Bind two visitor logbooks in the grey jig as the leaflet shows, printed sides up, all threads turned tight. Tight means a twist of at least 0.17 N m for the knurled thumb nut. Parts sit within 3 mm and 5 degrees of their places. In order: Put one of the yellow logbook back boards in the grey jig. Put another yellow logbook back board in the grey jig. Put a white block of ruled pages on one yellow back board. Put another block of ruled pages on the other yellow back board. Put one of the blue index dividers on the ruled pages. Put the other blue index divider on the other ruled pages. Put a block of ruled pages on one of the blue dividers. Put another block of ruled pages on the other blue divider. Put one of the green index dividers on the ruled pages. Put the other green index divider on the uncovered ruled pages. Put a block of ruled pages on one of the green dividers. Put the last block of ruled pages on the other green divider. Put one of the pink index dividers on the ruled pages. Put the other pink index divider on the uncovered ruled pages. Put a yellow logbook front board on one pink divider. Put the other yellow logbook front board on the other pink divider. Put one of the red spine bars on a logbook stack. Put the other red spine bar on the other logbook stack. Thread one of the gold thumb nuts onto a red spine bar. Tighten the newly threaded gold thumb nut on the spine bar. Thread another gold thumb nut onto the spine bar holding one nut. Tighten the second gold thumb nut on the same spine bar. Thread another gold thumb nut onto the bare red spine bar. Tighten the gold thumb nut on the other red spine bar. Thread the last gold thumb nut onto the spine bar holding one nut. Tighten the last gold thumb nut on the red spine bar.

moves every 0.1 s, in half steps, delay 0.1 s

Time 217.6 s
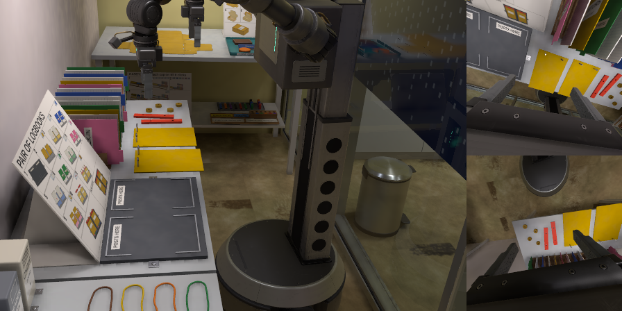C527 R470619697500600500523500403110e485515752 L444629598500600500477500597110e502546579

hold
E490502
E465508
E434515
E413520
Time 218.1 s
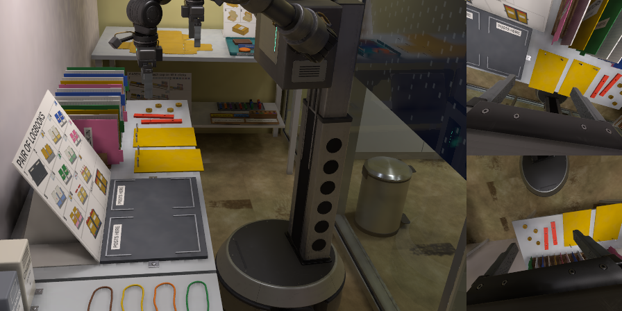C527 R470619697500600500523500403110e485515752 L444629598500600500477500597110e502546579

E412521
E434516
hold
hold
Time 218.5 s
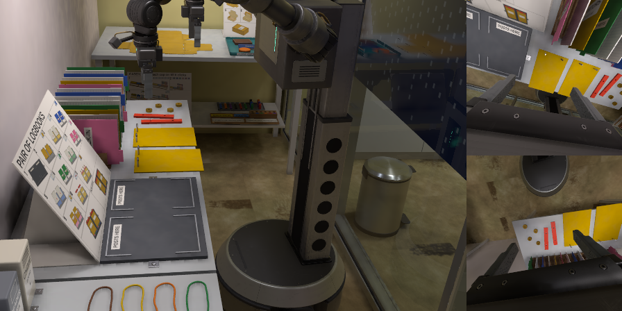C527 R470619697500600500523500403110e485515752 L444629598500600500477500597110e502546579

hold
hold
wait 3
R500494500 L500494500
R500482500e500482500 L500482500e500482500
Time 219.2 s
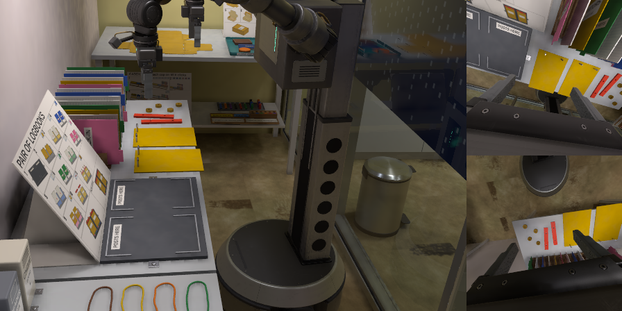C527 R470619697500600500523500403110e485515752 L444629598500600500477500597110e502546579

R500466500e498464500 L500466500e500464500
R502452500e500454500 L502452502e500454500
R502446502e506454504 L502446502e502452502
R500450502e504456504 L500448500e502454502
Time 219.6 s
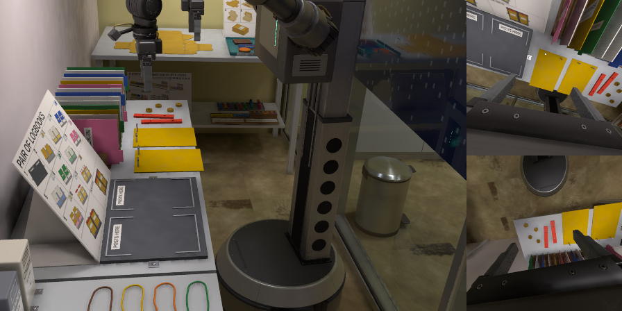C527 R470609697500600500523500403110e486506753 L444619598500600500477500597110e502537579

R500458500e500458500 L500456500e500458500
R500460500e498458498 L500460500e500460500
R500464500e498460498 L500464500e498460498
R500474500e494466494 L500474500e498468496
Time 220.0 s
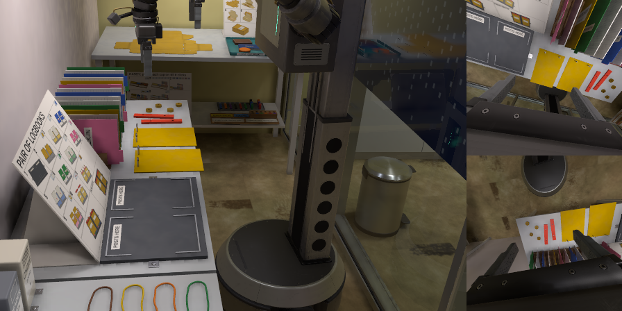C527 R470601697500600500523500403110e486497753 L444611598500600500477500597110e502528579

Le498484498
R500498500
hold
hold
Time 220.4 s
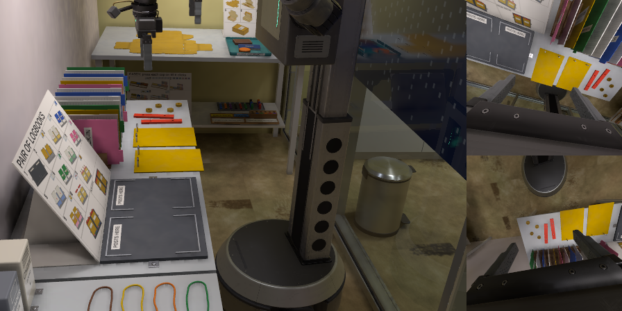C527 R470599697500600500523500403110e485495752 L444609598500600500477500597110e502526579

hold
B500500503
B500500514
B500500529
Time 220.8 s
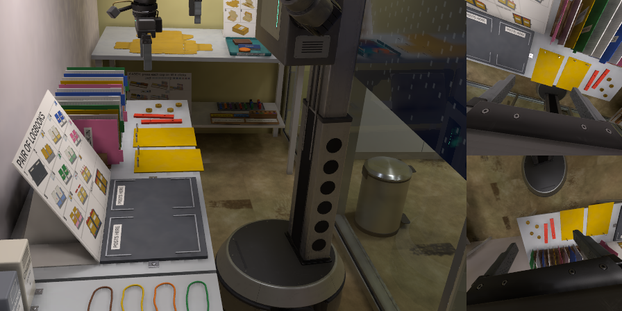C527 R470599696500600500525500403110e484495751 L445609596500600500475500597110e504526578

L502500494 B500500537
R502500494 B500500531
B500500516
L498498506
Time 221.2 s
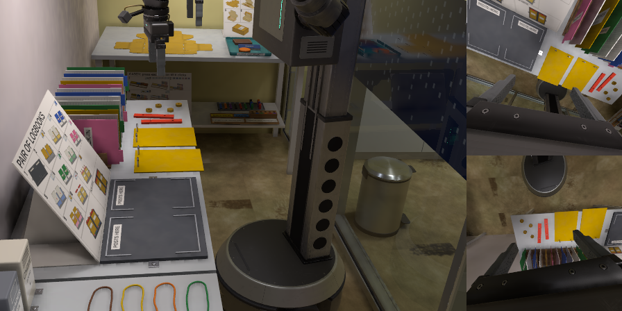C527 R471599687500600500533500406110e480495743 L455609585500600500467500594110e515526573

R498500510
hold
hold
hold
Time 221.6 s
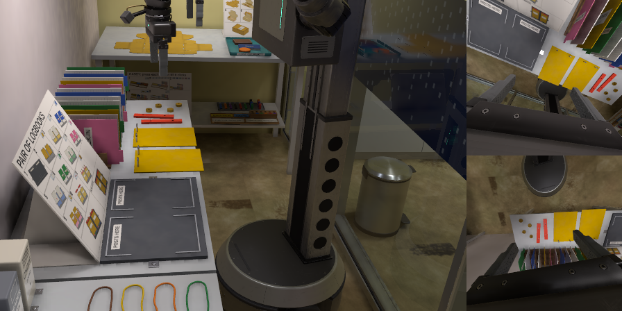C527 R470599688500600500533500406110e480495744 L454609587500600500467500594110e514526573

hold
hold
hold
hold
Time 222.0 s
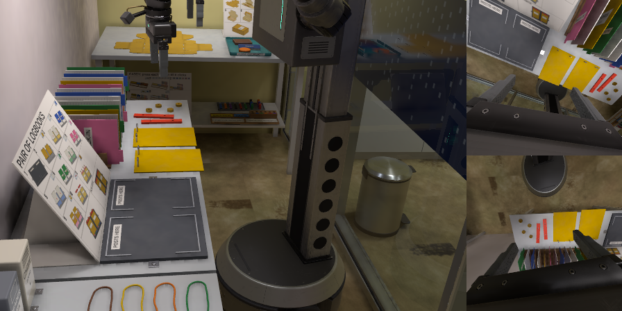C527 R471599688500600500533500406110e480495744 L454609586500600500467500594110e514526573

hold
hold
L500504500500502500500
L498508508502506500500
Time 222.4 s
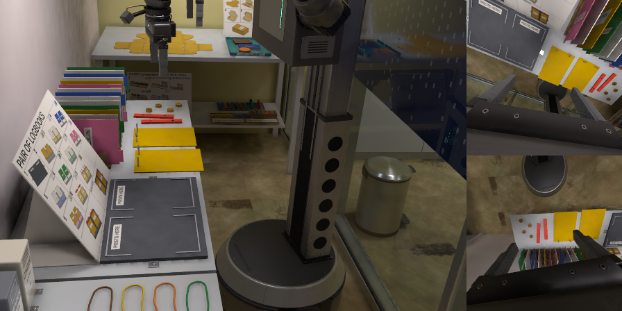C527 R471599688500600500533500406110e480495744 L454609586500600500467500594110e514527573

L493514518504512502500
L491520524504516502500e492522490
L489526528506520504500e488530488
L487530532508524504500e488534488
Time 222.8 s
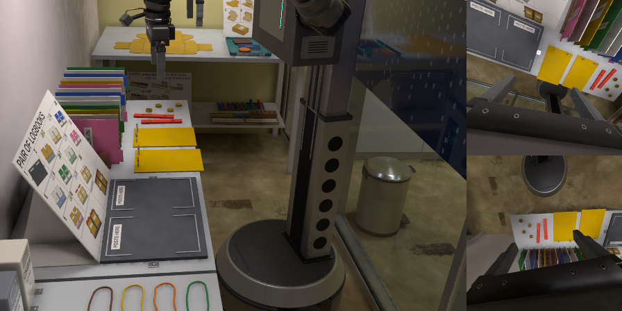C527 R471599688500600500533500406110e480495744 L453612590499600503476497597110e512531572

L485534540510528506500e486540486
L484538548512532508500e487544484
L484540554512536510500e487550482
L482540557514538514500e487556482
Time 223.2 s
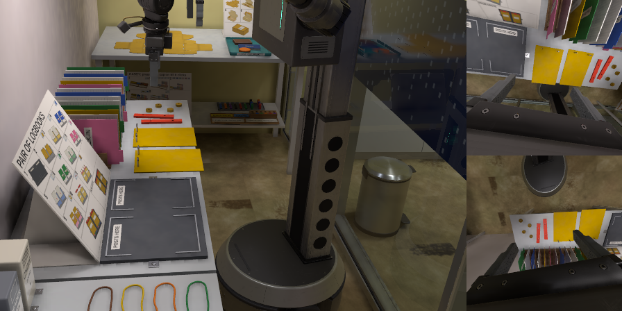C527 R471599688500600500533500406110e480495744 L449620599495599511499489599110e509540569

L482538561515540517500e489564480
L482536563515540519500e491568480
L482534567515540523500e493576478
L480528567517540527500e497578478
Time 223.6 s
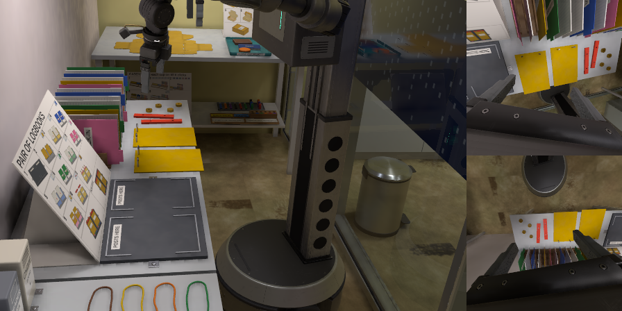C527 R471599688500600500533500406110e480495744 L445628612488596523529481594110e506554565

L480524565517540531500e501584478
L478518559517536535500e507586478
L478510553517534539500e513594476
L477504543515530543500e519600479
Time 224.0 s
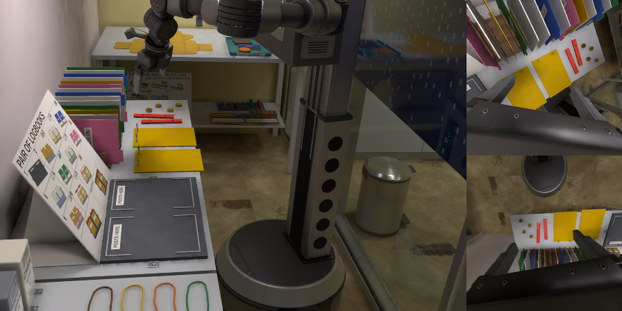C527 R471599688500600500533500406110e480495744 L441633626475588540559481579110e507572560

L475498531513524544500e525594481
L475494519508518546500e533598483
L476488507506512546500e536598487
L476488497504508546500e544600489
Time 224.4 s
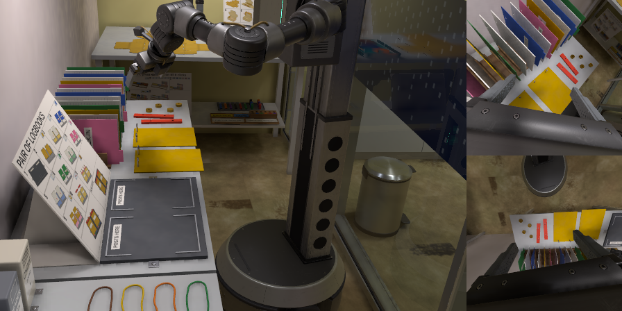C527 R471599688500600500533500406110e480495744 L435632632456574551575498566110e513593557

L478486493504502546500e546598496
L482486497509496542500e548598504
L488484504513492538500e548600514
L492480512519490535500e547600524
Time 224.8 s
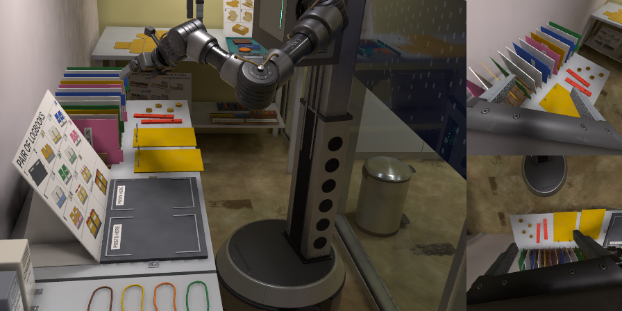C527 R471599688500600500533500406110e480495744 L431628631433551555571521567110e523613558

L495478518527486531500e549602534
L499476516533480527500e553604542
L504476506535476523500e558602548
L508478488537472519500e564596554
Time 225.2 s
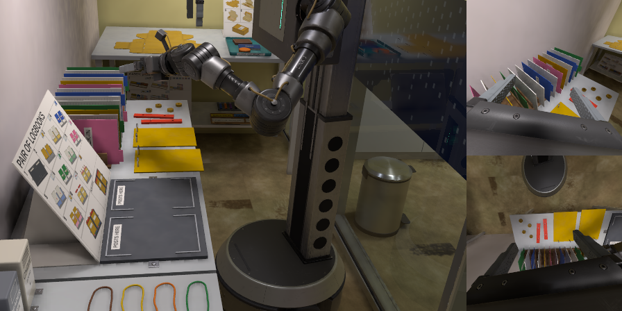C527 R471599688500600500533500406110e480495744 L430624633420528553559520578110e534634565

L515484468537468517500e574592558
L522494451534464515500e580586561
L530508439532464511500e586580565
L540522435528464507500e592572571
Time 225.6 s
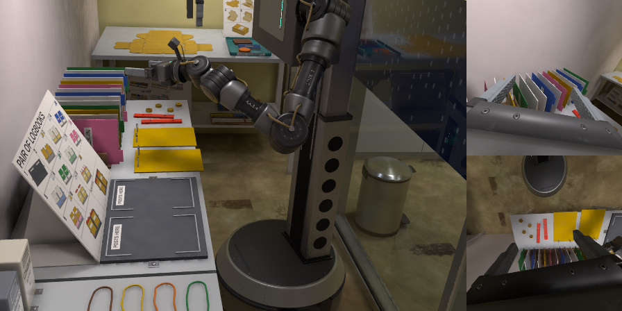C527 R471599688500600500533500406110e480495744 L434622624407507537537504593110e551652577

L548536442522466505500e596562575
L556546452516470503500e595554579
L561554464510476502500e595546583
L565560476506480502500e595536583
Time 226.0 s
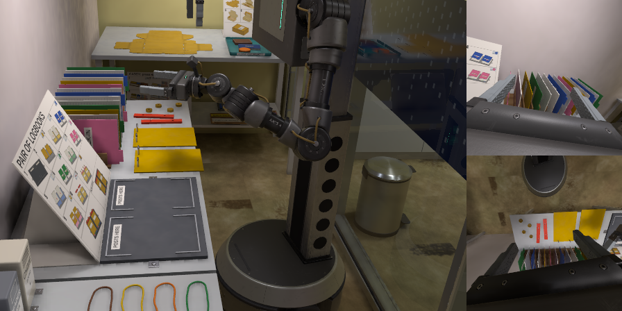C527 R471599688500600500533500406110e480495744 L445630612401501515515492599110e571663593

L567562484502480500500e595524585
L570560488498482498500e593516585
L570556490496482498500e587506581
L572556490494482496500e585500579
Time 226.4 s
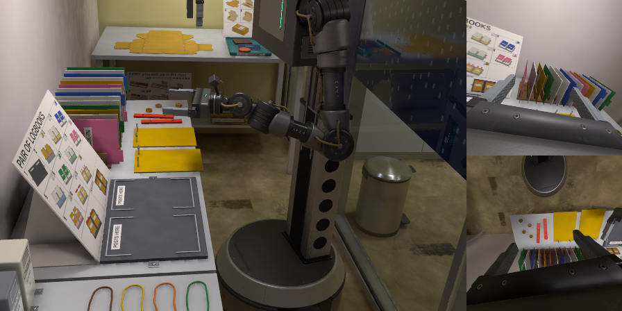C527 R471599688500600500533500406110e480495744 L460643608400502501501492600110e591666609

L572552486492482496500e582492575
L571546484490484494500e576486571
L570542486490484492500
L568540486490484492500
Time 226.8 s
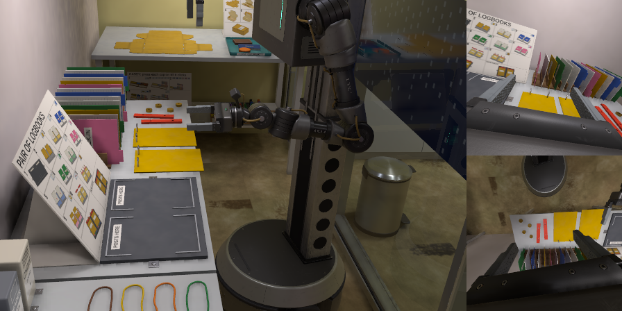C527 R471599688500600500533500406110e480495744 L475654605401506488488499599110e607663624

L567536484490484492500
L563530484490486492500e552474552
L558526486490486492500
L552522488490488492500
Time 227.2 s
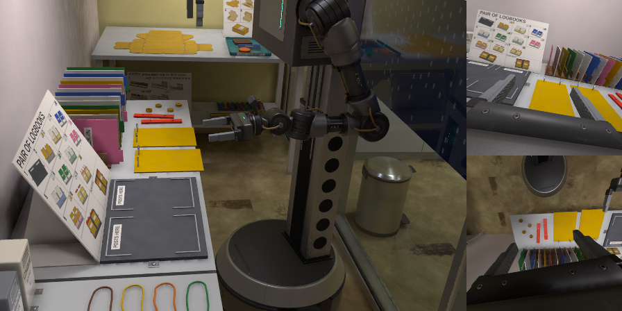C527 R471599688500600500533500406110e480495744 L490661601403511477478507597110e619658634

L548518492492490492500
L542516491492492492500
L534512491494492494500
L526508493496494496500
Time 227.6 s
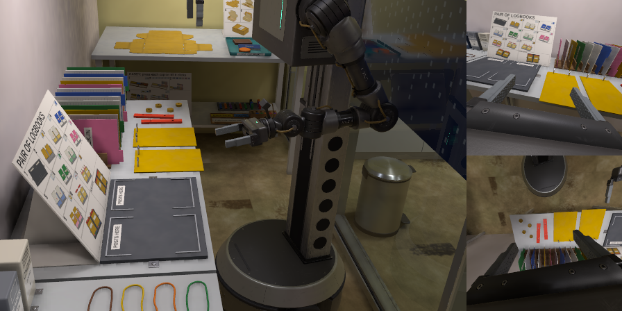C527 R471599688500600500533500406110e480495744 L499665599406515469472515595110e626653640

L518506497496496496500
L510504498
hold
hold
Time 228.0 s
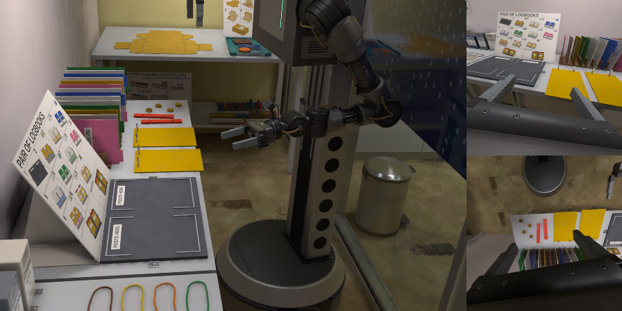C527 R471599688500600500533500406110e480495744 L503666599407517467470518594110e628652641

hold
hold
R498500500500504500500
R492502502498512502500
R484504501496520502500
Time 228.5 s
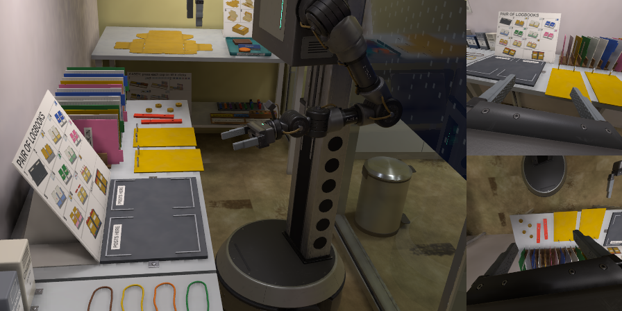C527 R470599688500600499529500404110e479495744 L503666598407517467470518594110e627652641

R478504503494528502500
R472506503492538504500e479514519
R466508505492548504500e473516521
R460510509490556504500e471518525
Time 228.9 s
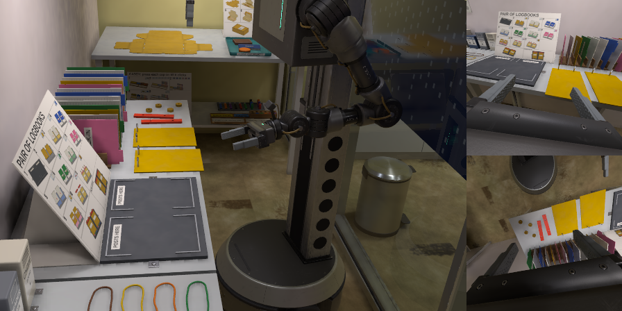C527 R464601689497600495502495400110e475498748 L503666599407517467470518594110e627652641

R456510511488562504500e471520529
R450514514488568506500e467526533
R445516518486574504500e465528535
R441518524484580503500e465530537
